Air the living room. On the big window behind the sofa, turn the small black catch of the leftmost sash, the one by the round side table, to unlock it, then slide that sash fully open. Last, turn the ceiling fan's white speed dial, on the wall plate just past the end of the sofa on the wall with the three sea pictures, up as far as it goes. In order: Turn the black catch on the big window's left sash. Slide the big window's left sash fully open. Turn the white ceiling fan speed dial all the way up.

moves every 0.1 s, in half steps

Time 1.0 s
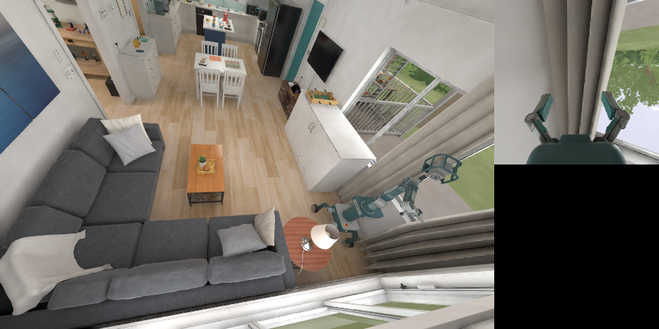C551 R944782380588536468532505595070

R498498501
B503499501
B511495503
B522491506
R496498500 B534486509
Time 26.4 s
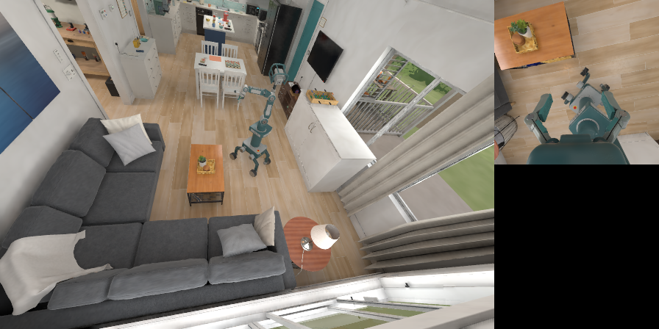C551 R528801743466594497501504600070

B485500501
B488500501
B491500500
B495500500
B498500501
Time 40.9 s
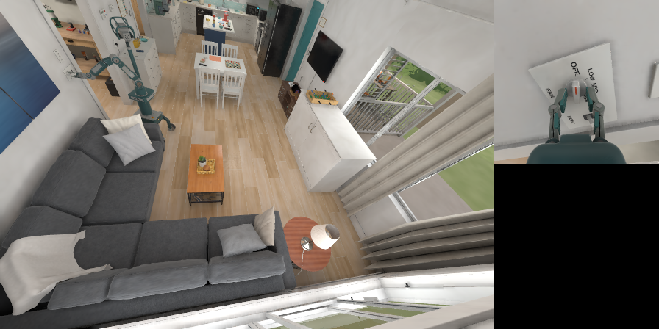C551 R025818770401500488496403526028

hold
hold
hold
R501496502496500501500
R501496502478500500500
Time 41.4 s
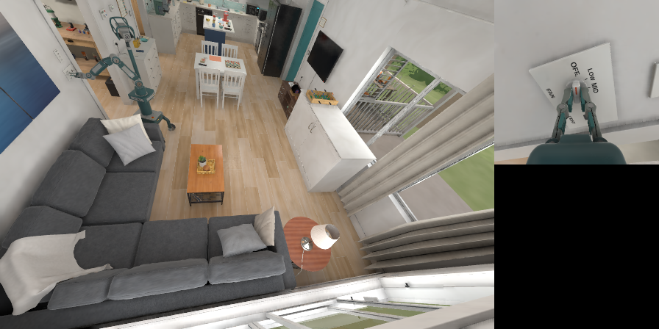C551 R025818770401500487496404529010

R501496502457500495500
R501494502432500492500
R501494502415500491500
R501494502408502491500
R501494504408502489500
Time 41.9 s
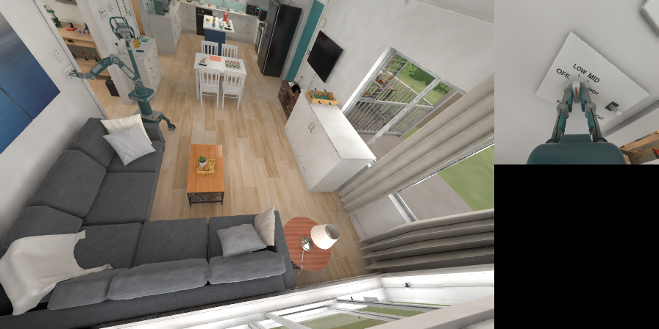C551 R025818770401500488489446583010

R501494504406500490500
R501494504406500492500
R501494504406502492500
R501494504406502492500
R501494504408500491500
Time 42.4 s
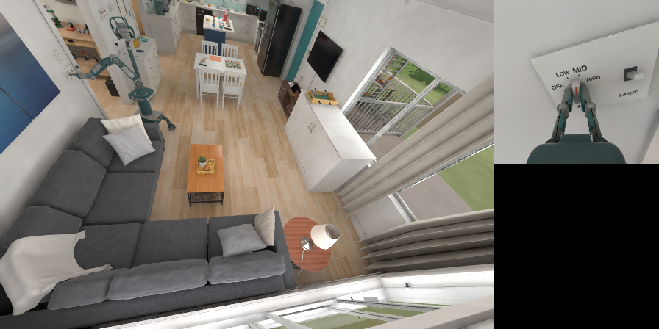C551 R025818770401501488488530595010

R500494506406500490500
R500494506406500490500
R500494506408502491500
R500494506417502492500
R500494506429502494500
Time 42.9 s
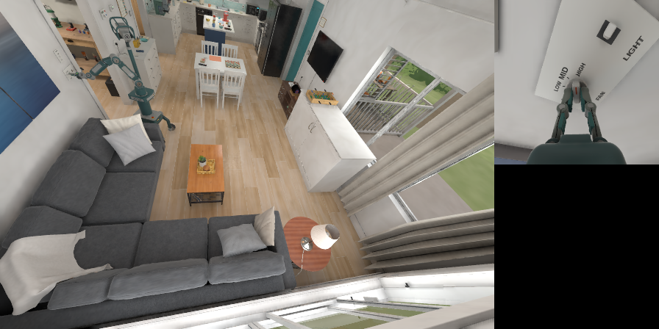C551 R025818769401501487495590543010

R500494506447502495500
R500494506464502497500
R500496506480502499500
hold
hold
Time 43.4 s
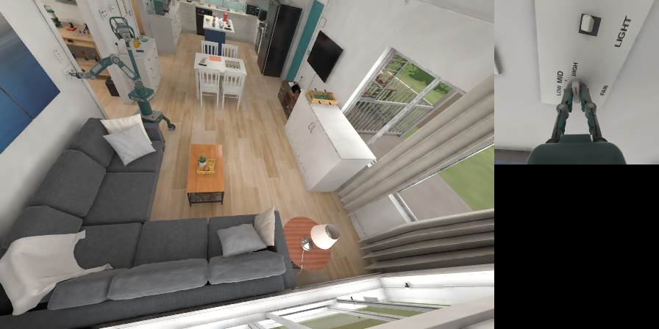C551 R025818769401500487497597522010

hold
hold
R500496506498502501513
hold
hold
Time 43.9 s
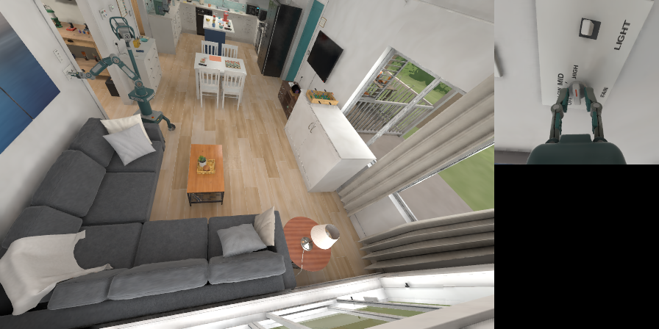C551 R025818770401500488497598522023

hold
R503498501500500500540
R516496502500500500540
R536496505500500500540
R559496507
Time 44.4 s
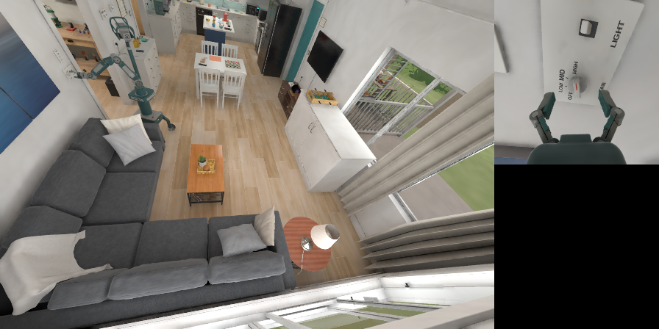C551 R030818771401500488497598522069

R575498509
R584496510
R586496511
R573496510
R550496506
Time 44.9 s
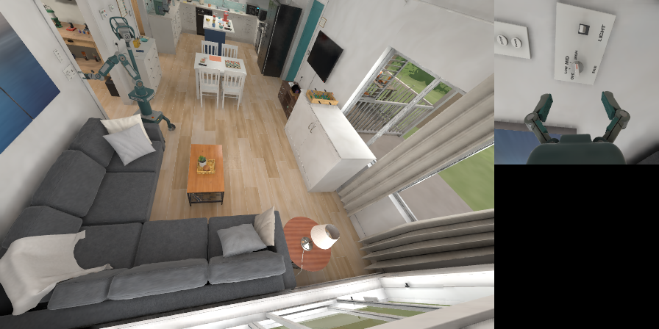C551 R050818773401500487497598522070

R527498504
R512498502
hold
hold
hold
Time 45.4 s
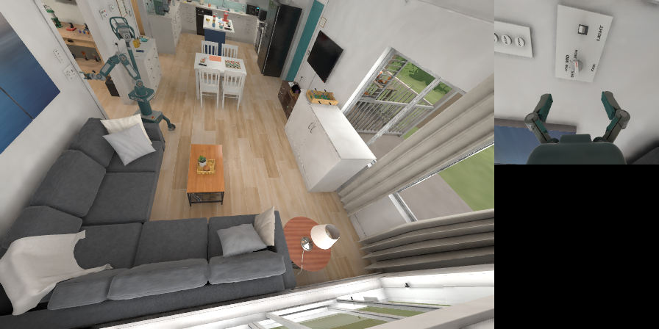C551 R053818773401500488498598522070

hold
hold
hold
hold
hold
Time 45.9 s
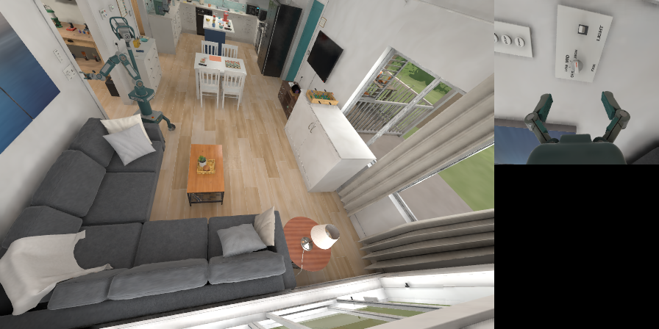C551 R053818773401500488498598522070

hold
hold
hold
hold
hold
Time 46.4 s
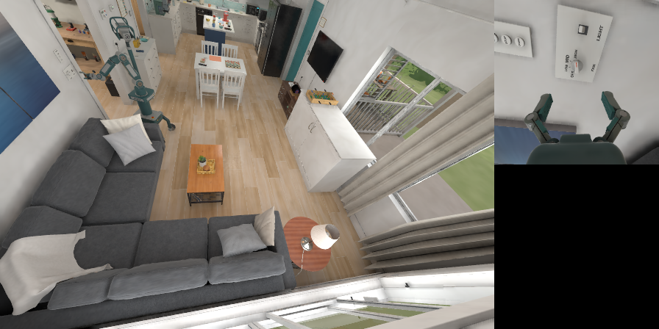C551 R052818773401500488498598522070

hold
hold
hold
hold
hold
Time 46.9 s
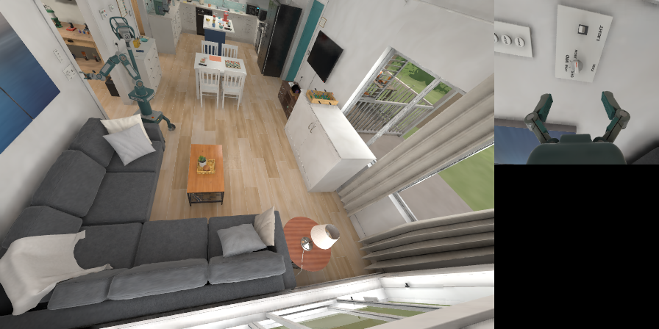C551 R052818773401500488498598522070

hold
hold
hold
hold
hold
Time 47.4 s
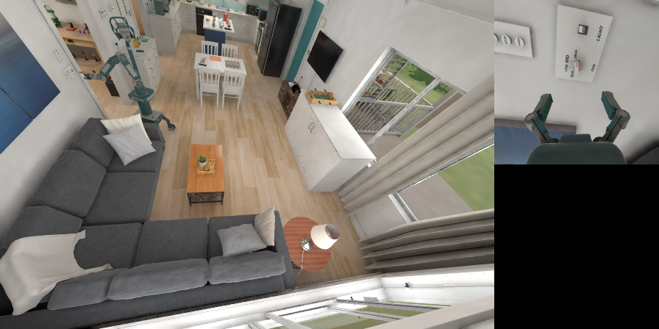C551 R052818773401500488498598522070

hold
hold
hold
hold
hold
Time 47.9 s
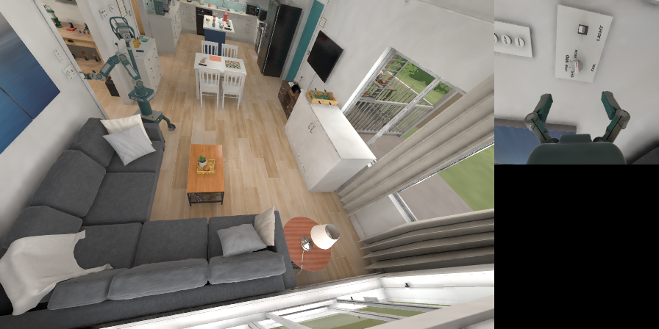C551 R052818773401500488498598522070

done
